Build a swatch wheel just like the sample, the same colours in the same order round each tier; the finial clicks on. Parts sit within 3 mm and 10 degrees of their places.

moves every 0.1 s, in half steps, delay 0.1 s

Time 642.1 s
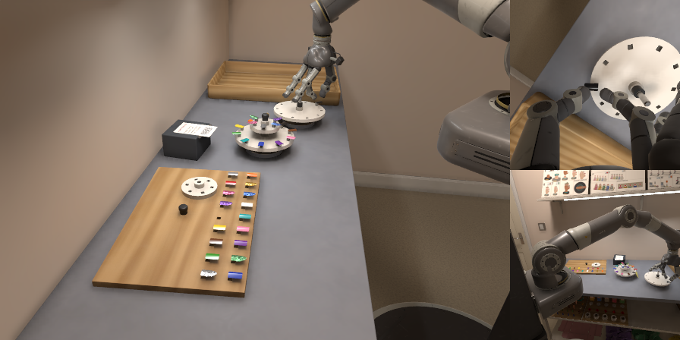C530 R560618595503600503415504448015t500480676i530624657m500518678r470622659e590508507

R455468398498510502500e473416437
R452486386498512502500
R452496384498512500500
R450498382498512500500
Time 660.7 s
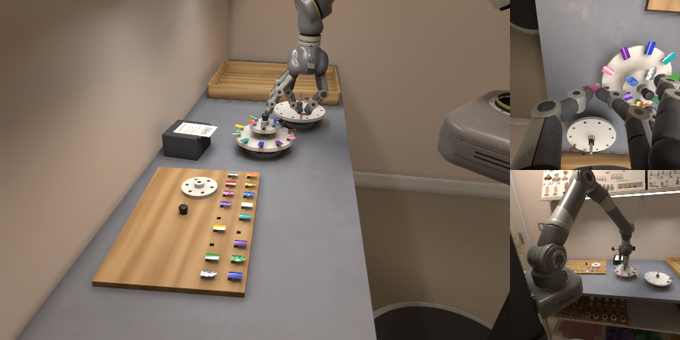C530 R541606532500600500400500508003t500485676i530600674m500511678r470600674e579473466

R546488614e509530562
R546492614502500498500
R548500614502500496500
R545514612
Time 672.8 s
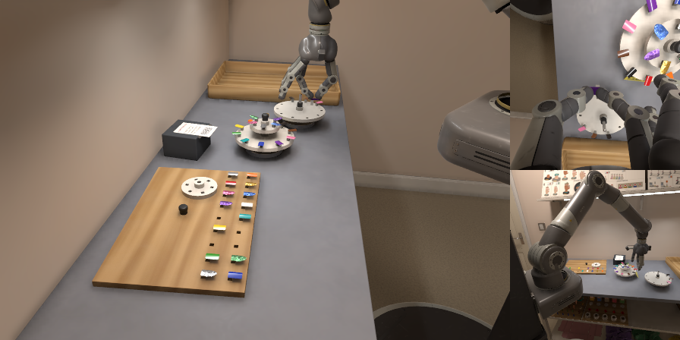C530 R551604555502600500400502507003t500485676i530600673m500511679r470600673e581480479

R544526614e504566574
R543542610502500498500
R539548600502500498500
R528544577
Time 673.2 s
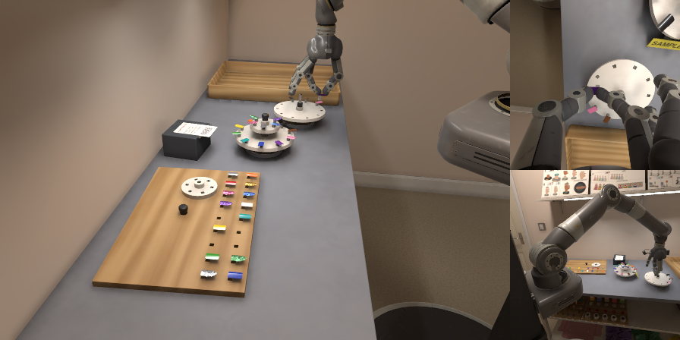C530 R560610577504600499400504507003t500485676i530600673m500511679r470600673e582492492

R519534551502500500500
R507518524
hold
R498500498
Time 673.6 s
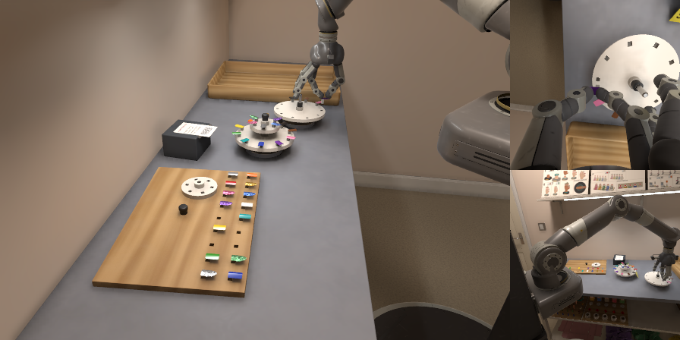C530 R563616586504600499400504507003t500485676i530600673m500511679r470600673e584503502

hold
R500502500
R500514496
R500524490
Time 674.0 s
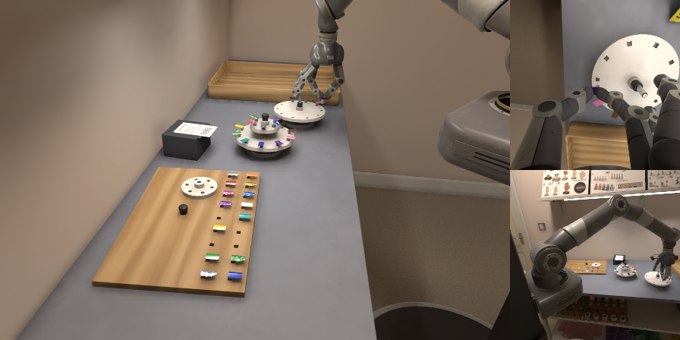C530 R563618586504600500400504507003t500485676i530600673m500511679r470600673e584503501

R500524492
R500518498
R500514500
R500512500
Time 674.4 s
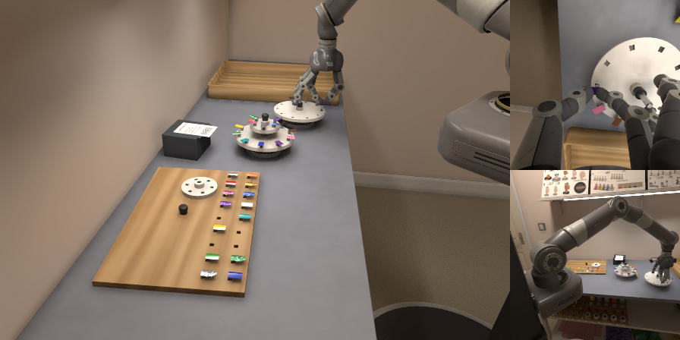C530 R563622585504600500400504507003t500485676i530600673m500511679r470600673e583505502

R502512500
R502510500
R500506500
hold
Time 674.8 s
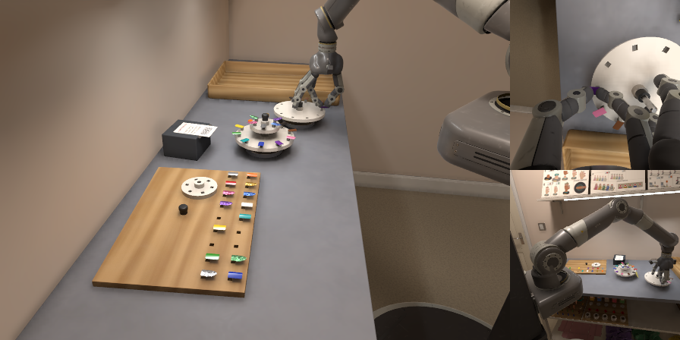C530 R563624585504600500400504507003t500485676i530600673m500511679r470600673e583506502

R500500500
hold
R500500502500498500500
R500500508500490500500
R501500514500478500500
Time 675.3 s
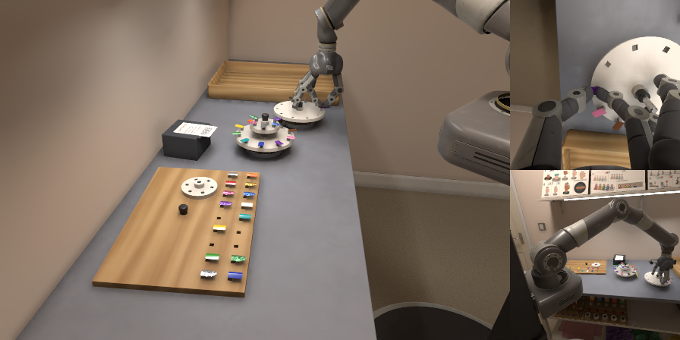C530 R563624586504600500400504504003t500485676i530600673m500511679r470600673e583507503

R499500526500462500500
R496498536500450500500
R492500540500444500500
R488500539500446500500
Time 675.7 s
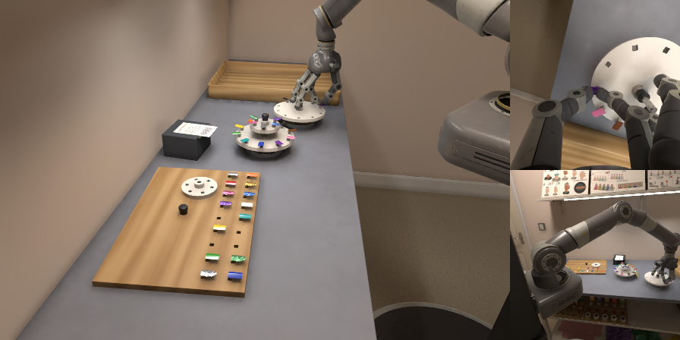C530 R563624593504600501405504469003t500485676i530600673m500511679r470600673e587512508

R487500529500458500500
R491500518500472500500
Rt500503498i500507497m500496497r500507497
R500498502502498502500t500498499i500517490m500502499r500517490
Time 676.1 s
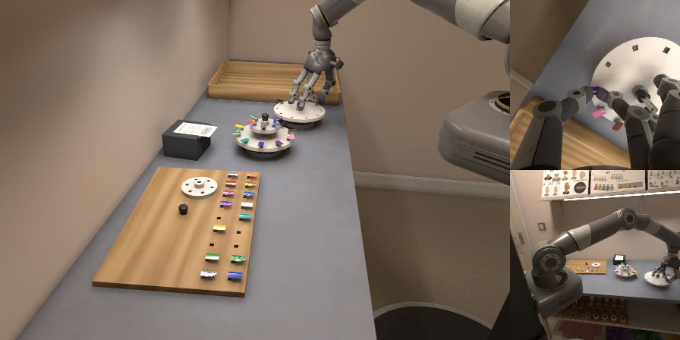C530 R561624597504600502415504448003t500485676i530600673m500511679r470600673e589517510

Rt500495500i500517489m500506500r500517489
R500498500500500500500t500494500i500516489m500507500r500516489
Ri500511491m500505500r500511491
Rt500498500
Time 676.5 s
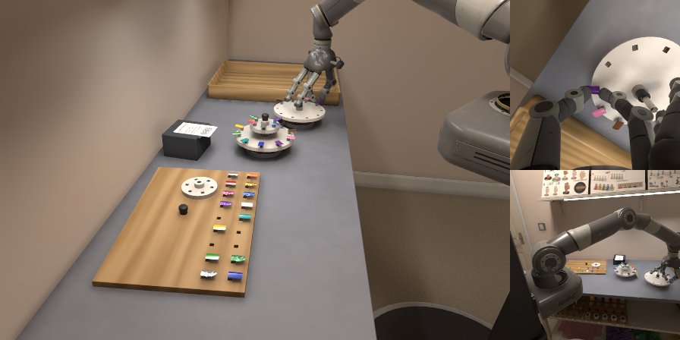C530 R561624598504600502415504448013t500481676i530620661m500517678r470620661e589516510

R500500500
hold
hold
R498476494
R495452482
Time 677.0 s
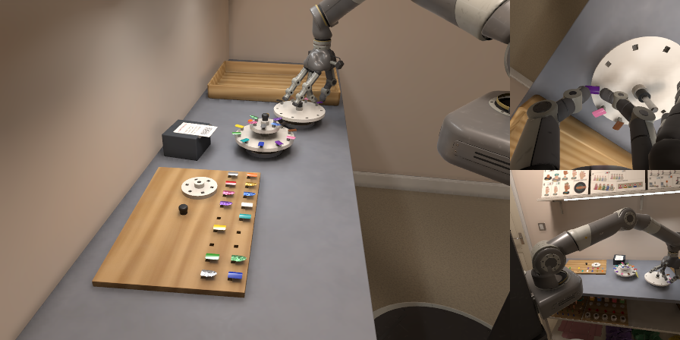C530 R561624598504600502415504448015t500480676i530624657m500518678r470624657e589517511

R484446451500504500500e484428461
R474456417498508500500e473414441
R465470392498510502500
R462486380498510502500
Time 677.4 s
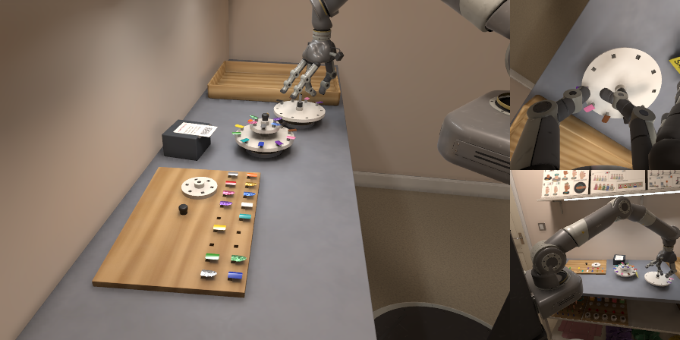C530 R557614587503600502413504450015t500480676i530624657m500518678r470624657e586502502

R462496378498510500500
R460500378498510500500
R460500376498510502500
R462500376496510502500e481456431
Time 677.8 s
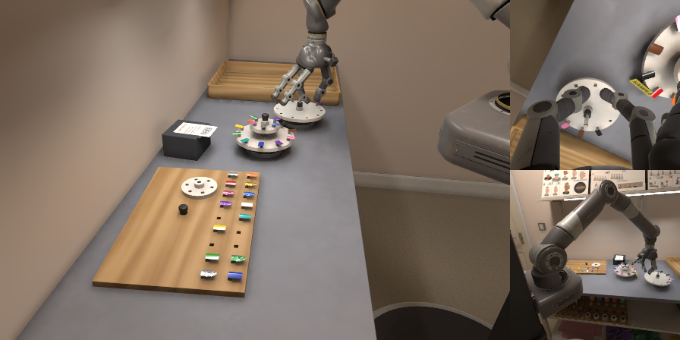C530 R548612560502600502410502457015t500480676i530625657m500518678r470624657e582485486

R462500378496512502500
R460500378498512500500
R460500376498510500500
R462498378498510502500
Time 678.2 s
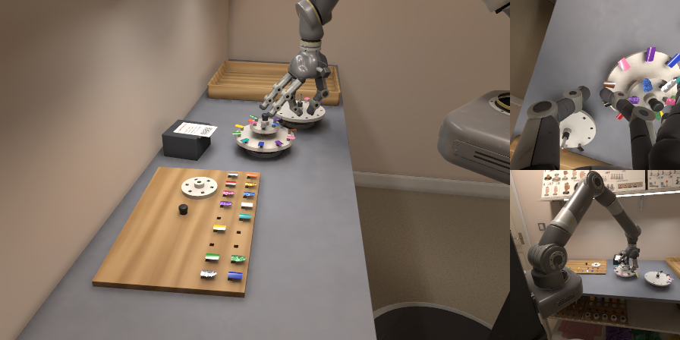C530 R539612529500600501406500466015t500480676i530625657m500518678r470624657e577474467

R462500378498510502500
R462500378498510502500
R460500378498510502500e491484432
R460500376498510502500e491486430
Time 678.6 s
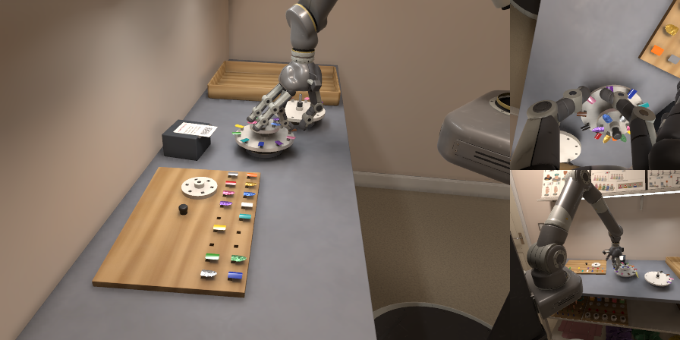C530 R530612501498600500403498474015t500480676i530625657m500518678r470624657e576469452

R462500376498510502500e493488432
R462500378498510502500
R462502380498510502500
R462504376498510502500
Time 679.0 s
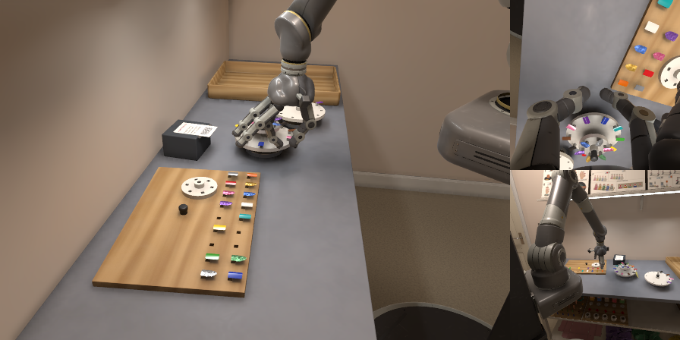C530 R521613474497600500402497482015t500480676i530625657m500518678r470624657e575467436

R460506378498510502500
R460512378498510502500
R462518380500510502500
R462522380500510502500e484522425
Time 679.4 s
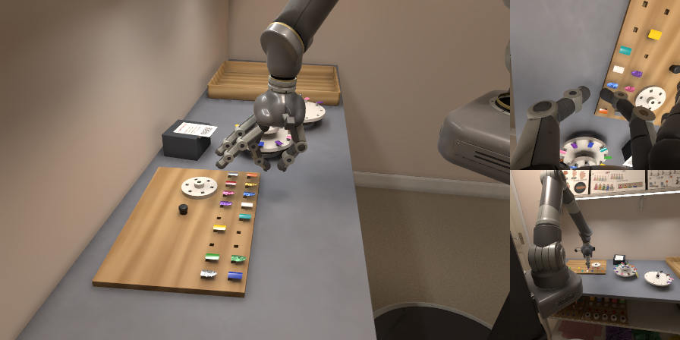C530 R512615446495600500401495491015t500480676i530625657m500518678r470624657e572469422

R462526380498510504500e484528425
R462530380498510504500e485532429
R464532382500510502500
R464532382500508502500
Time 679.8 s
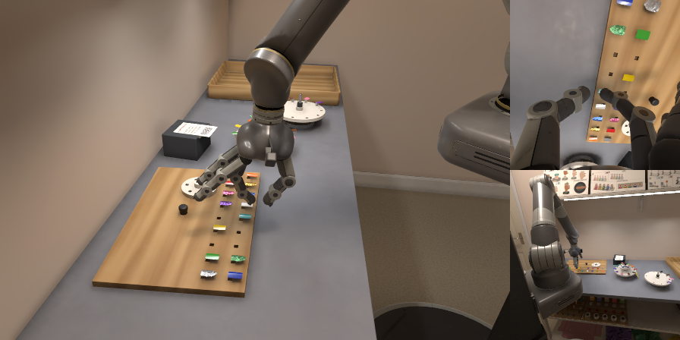C530 R505620422494600500400494498015t500480676i530625657m500518678r470624657e569474409

R464530384498508504500
R465528392498510504500
R472522413500508502500
R481516439500504502500
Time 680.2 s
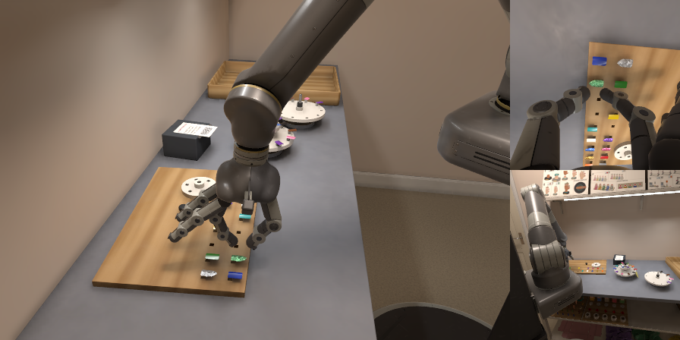C530 R497627397493600501400492505015t500480676i530625657m500518678r470624657e567484393

R493508470
R498502492498500502500
hold
R500498502
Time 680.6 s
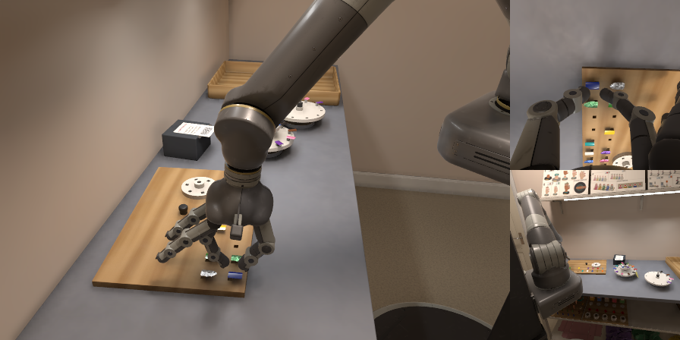C530 R494629388492600501401492507015t500480676i530625657m500518678r470624657e566487387

hold
hold
hold
R502500502
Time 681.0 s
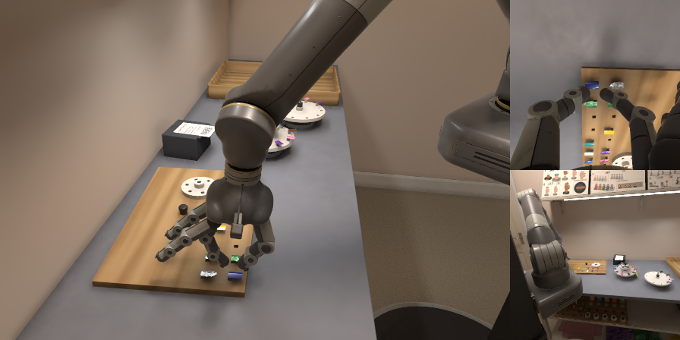C530 R494629388491600501401491507015t500480676i530625657m500518678r470624657e567487388

hold
hold
hold
R500512500
R498522502
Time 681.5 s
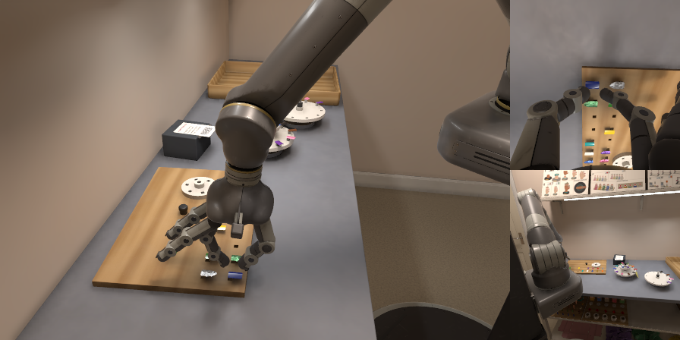C530 R494629388491600501401491507015t500480676i530625657m500518678r470624657e566488388

R498524502
R500516500t500504500m500496500
R502510498t500505500
R500506500t500505500m500496500
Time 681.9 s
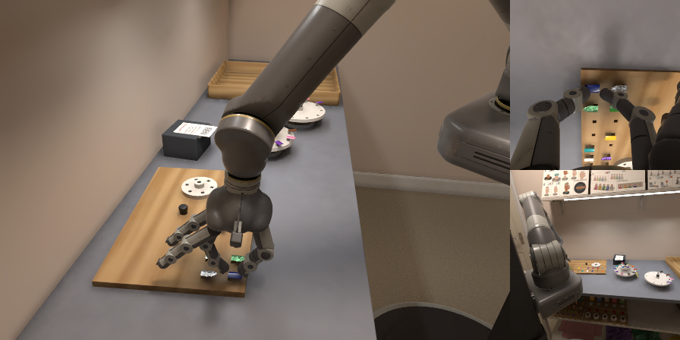C530 R494634389492600501401492507012t500481676i530625657m500517678r470624657e564490388

Rt500505500m500496500
R500500500t500502500m500496500
Rt500500499m500496500
Rm500495500
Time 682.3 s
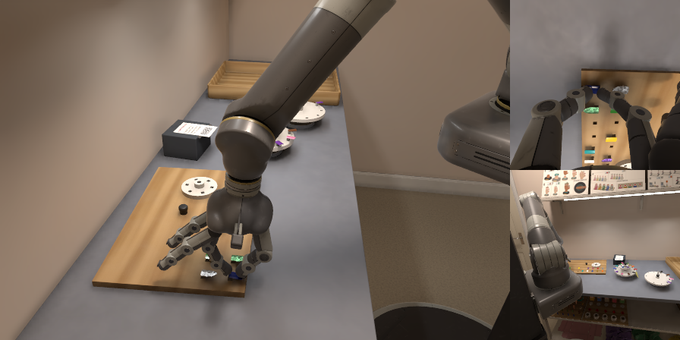C530 R494634388492600501401492507005t500484676i530625657m500512678r470624657e564490388

Rm500495500
Rt500502500m500498499
R502500500t500505499i500496504m500494497r500496504
R502498500t500506498i500493506m500494496r500493506
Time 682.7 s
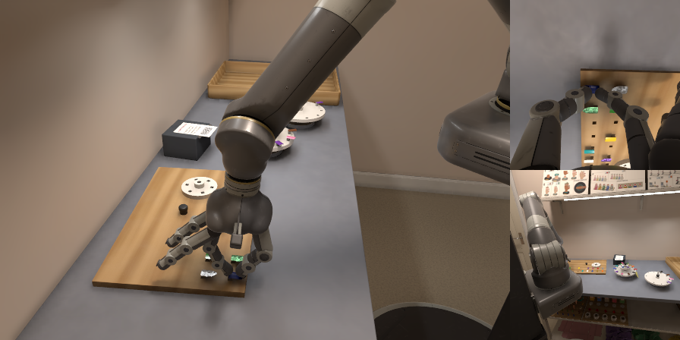C530 R494634389491600501401491507004t500483676i530625657m500510678r470624657e564490388

R500488502i500493506r500493506
R502470504i500492506m500493497r500492506
R505454514i500492506r500492506e522470503
R516444545i500492506r500492506
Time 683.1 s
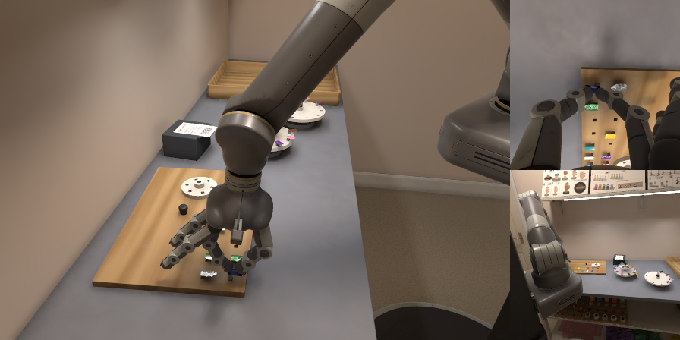C530 R494631389491600501401491507004t500484676i530617663m500511678r470617663e566488388

R528446579500500498500i500492505r500492505
R535460602i500492505r500493505
R540476614500500496500
R542486616i500494503r500495503
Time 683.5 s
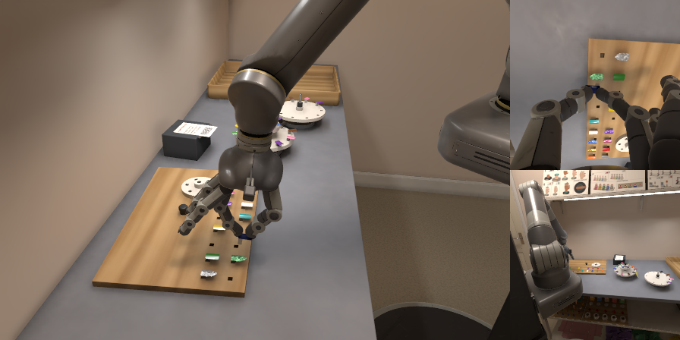C530 R500620404492600500401492507004t500484676i530607670m500511678r470607670e570477397

R542488618r500499500
R540488618500502496500e505480560
R540490618i500498501r500499500
R540490618502500496500r500497502
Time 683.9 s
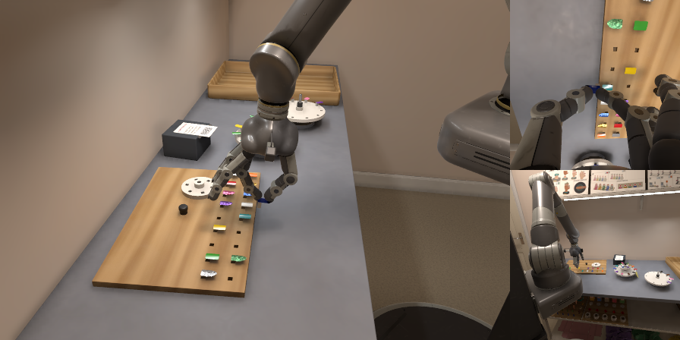C530 R510617434494600500400494508004t500484676i530601673m500511678r470605672e572470416

R542488618
R542490618r500497501
R542490618500500496500
R542490618e505498556
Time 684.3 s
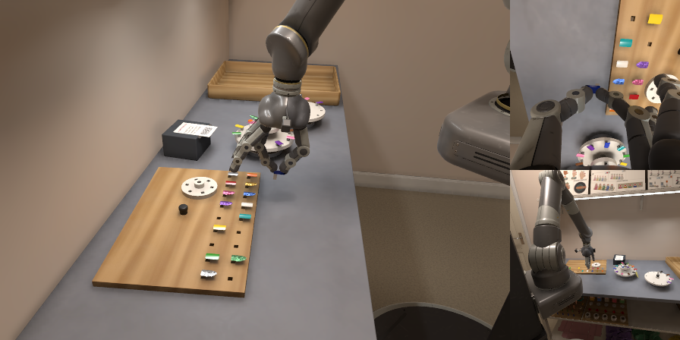C530 R519615460495600500400495507004t500484676i530600674m500511678r470600674e574467431

R540488618e505500554
R540488616502500498500
R542490618502500496500
R542492618
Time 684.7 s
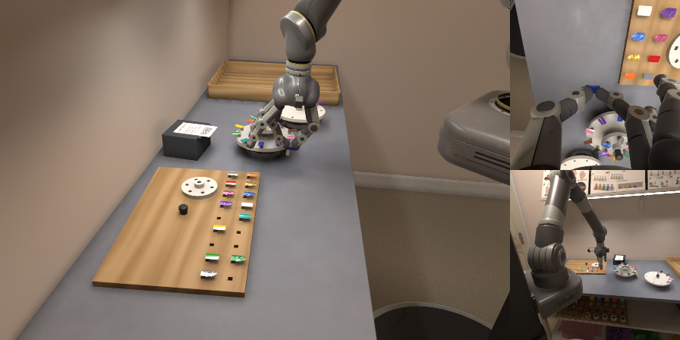C530 R529612487498600500400498507004t500484676i530600674m500511678r470600673e576467444

R542490618500502498500
R542488616500502498500
R542488618502500498500
R540490618502500496500e501522556
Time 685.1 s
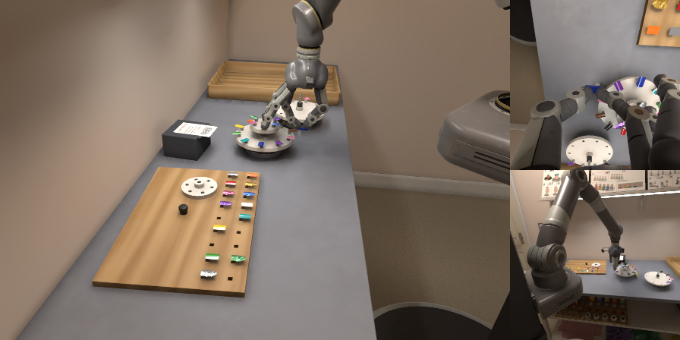C530 R537610510499600500400499508004t500484676i530600674m500511678r470600673e577469455

R540490618e501526558
R542490616e505528560
R542488618500500498500e507532564
R542488618e507536566
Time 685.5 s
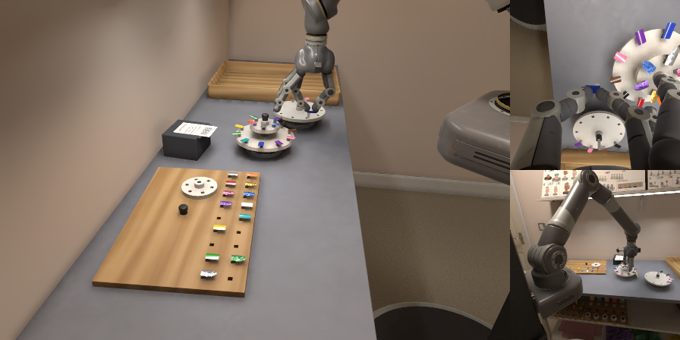C530 R547607540501600500400501508004t500484676i530600674m500511678r470600673e578477472

R540492618502500498500
R542496616502500498500
R542504614
R539524610502500498500
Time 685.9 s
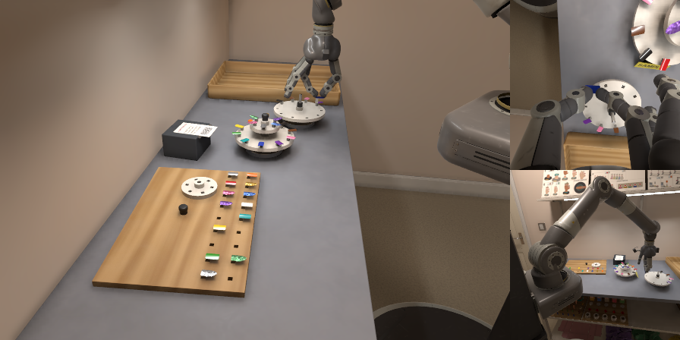C530 R556606566503600500400503508004t500484676i530600674m500511678r470600673e581488488

R533542599
R523546569
R514540541502500500500
R505524518
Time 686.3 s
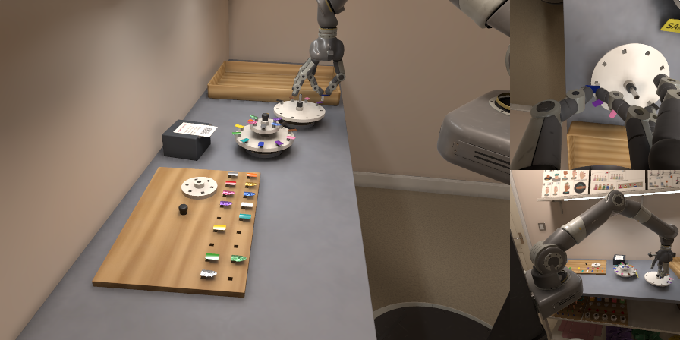C530 R563613584505600499400505508004t500484676i530600674m500511678r470600673e583500499

hold
hold
hold
hold
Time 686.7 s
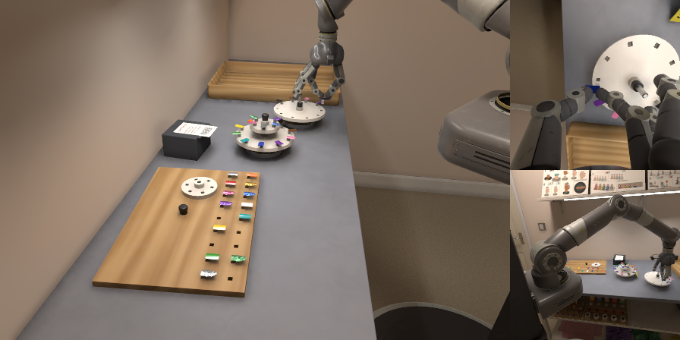C530 R563616586505600500400505508004t500484676i530600674m500511678r470600673e584503501

R500500500
hold
R500500498
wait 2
R500500500
hold
R500508500
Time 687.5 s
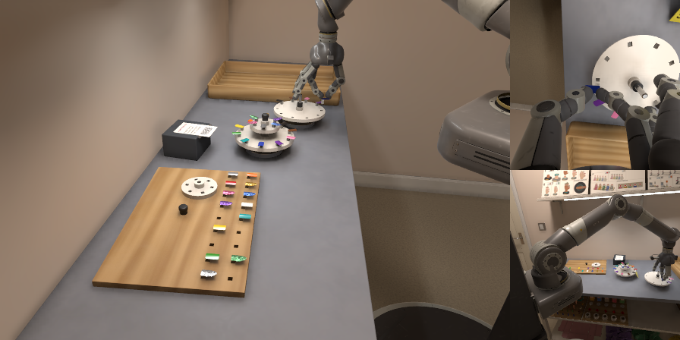C530 R563617586505600500400505508004t500484676i530600674m500511678r470600673e583503501

R500522498
R500528498
R500522500
R500514500
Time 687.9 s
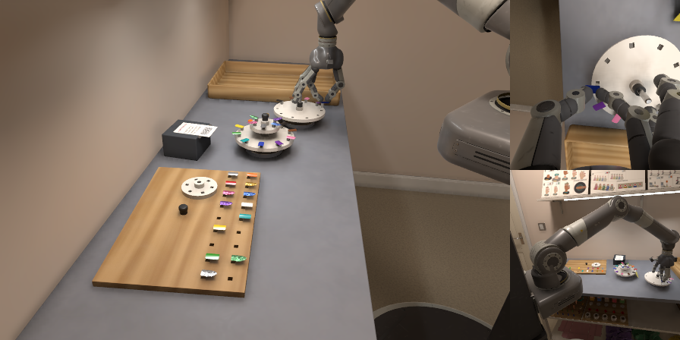C530 R563621586505600500400505508004t500484676i530600674m500511678r470600673e583505502

R500512500
R500512500
R500512500
R500508500
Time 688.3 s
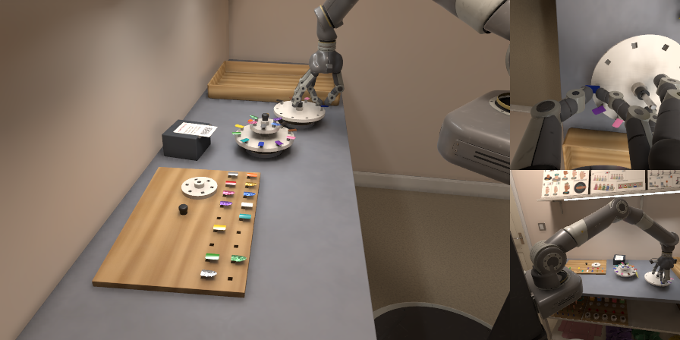C530 R563624586505600500400505508004t500484676i530600674m500511678r470600673e583507503

hold
hold
R500498508500490500500
R499500516500478500500
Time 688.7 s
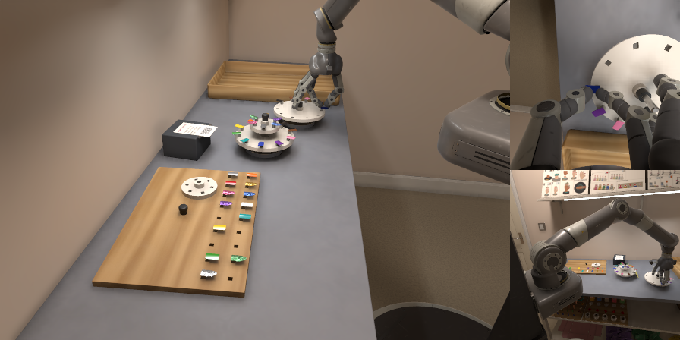C530 R563625586505600500400505507004t500484676i530600674m500511678r470600673e583507503

R497500528500462500500e509522516
R494500536498450500500e513532519
R490500539500444500500
R488500537500444500500
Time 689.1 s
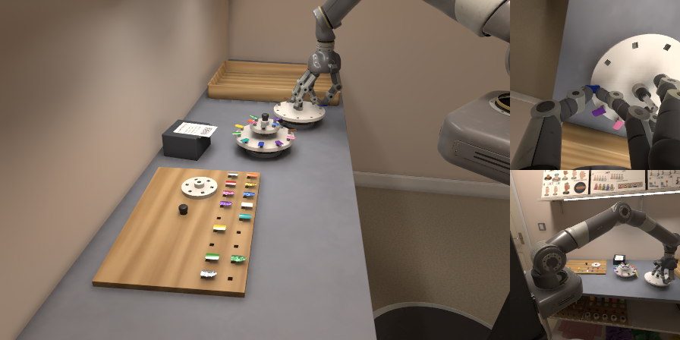C530 R562625593505600501403505475003t500484676i530600674m500511678r470600673e586513508

R489500527500458500500
R491502518500472502500m500493497
R494500510t500503499i500506497m500496498r500506497
Rt500498500i500516490m500502500r500517490
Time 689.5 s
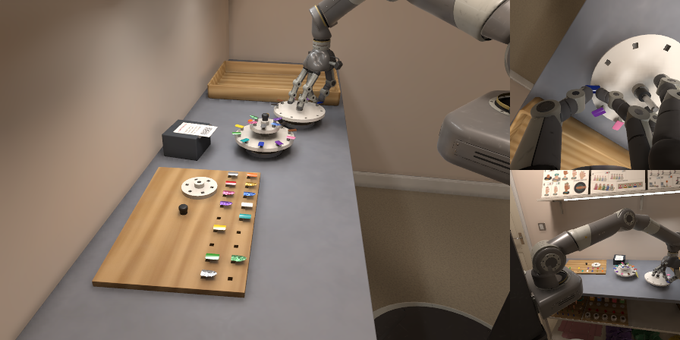C530 R560625598504600502415504448004t500484676i530600674m500511678r470600673e588519511

R500498500502500500500t500496500i500519487m500506500r500518489
Rt500495500i500516489m500507500r500516489
Ri500511492r500510491
Rt500498500i500506495
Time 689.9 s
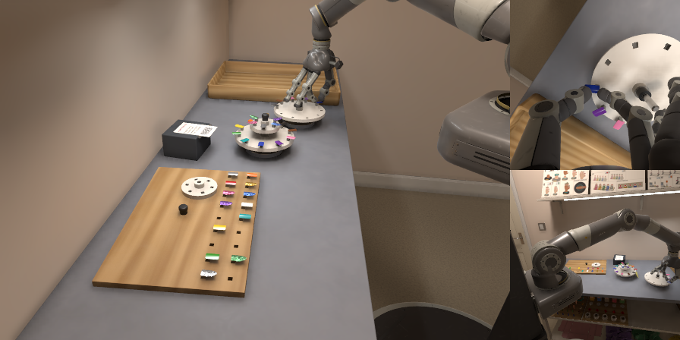C530 R560624598504600503415505448012t500481676i530621660m500516678r470621661e588518510

Rr500504496
hold
Ri500504497r500505496
Rr500505496
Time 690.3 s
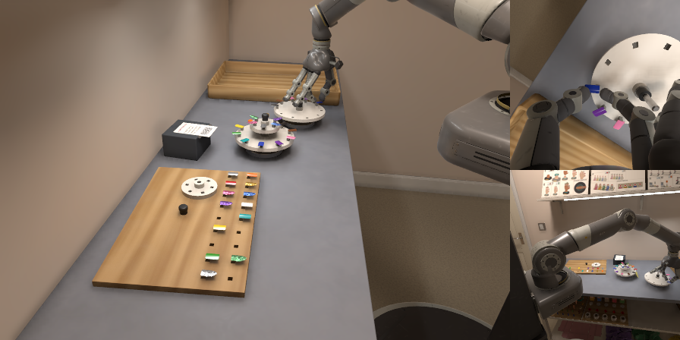C530 R560625598504600503415505448015t500480676i530621660m500518678r470621661e588518510

Ri500503497
Ri500501499r500501499
R500496498r500501499
R498478494
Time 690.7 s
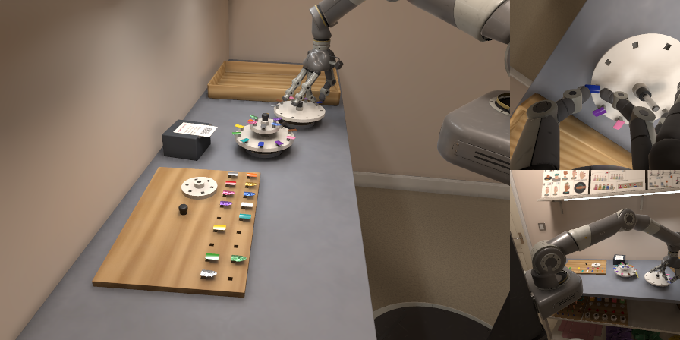C530 R560625598504600503415505448015t500480676i530625656m500518678r470623658e588517510

R493458484
R482448455498506500500
R470452421498510502500
R459468396498512502500
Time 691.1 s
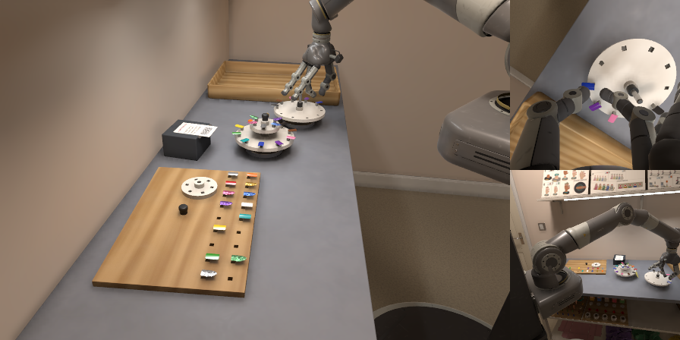C530 R557616591503600502413504450015t500480676i530625657m500518678r470623658e586504503

R454484382498512502500e468422427
R454496380498512500500
R456498380498514500500
R456500380496514502500
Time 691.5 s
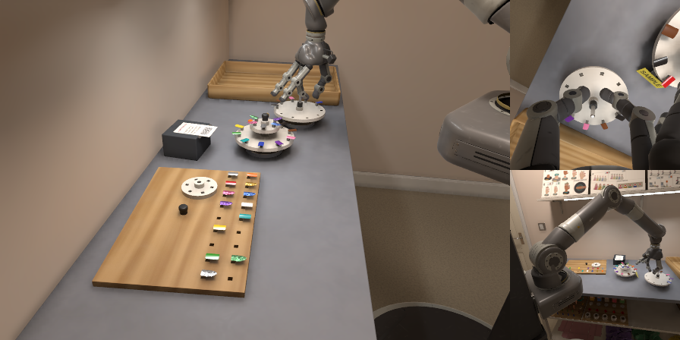C530 R547613565502600502409502459015t500480676i530625657m500518678r470623658e580488487

R454500380496514502500
R454500380498512502500
R452498378498512502500e481466429
R454498380498514502500e481470429
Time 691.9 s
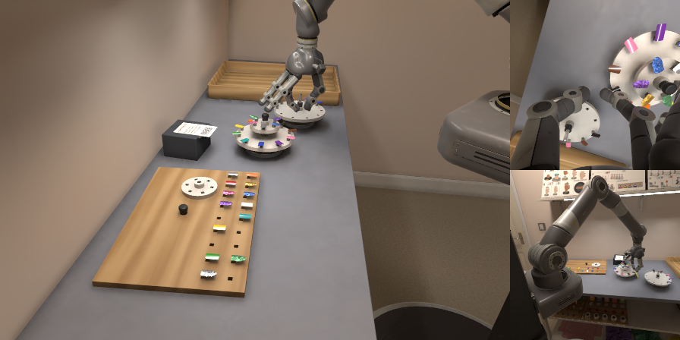C530 R537613538500600501405500469015t500480676i530625657m500518678r470623658e576478471

R454500380498514502500e485474433
R456500380498512502500e489478434
R454500378498512502500e489480434
R454502380498512502500e489484434
